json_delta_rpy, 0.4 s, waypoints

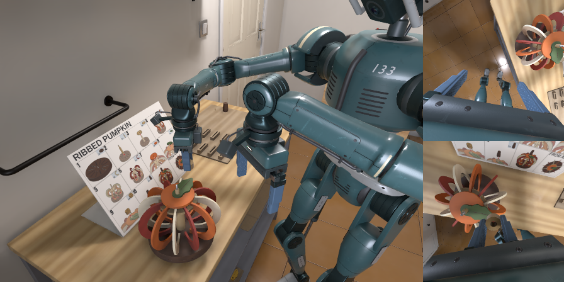R 538 -152 230, -1 1 -100, -47 -88 -1, 30. L 477 109 327, 0 0 -100, 0 -100 0, 110. Base. Camera 734 462 719, -34 -77 -54, -91 41 -1

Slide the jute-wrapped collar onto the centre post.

{"right": {"position": {"x": 53.5, "y": 46.9, "z": 3.5}, "rotation": {"roll": -0.2, "pitch": -0.4, "yaw": 2.5}, "grip": 0.00}, "left": {"position": {"x": 0.0, "y": 0.2, "z": -0.1}, "rotation": {"roll": -0.1, "pitch": 0.0, "yaw": 0.0}}}
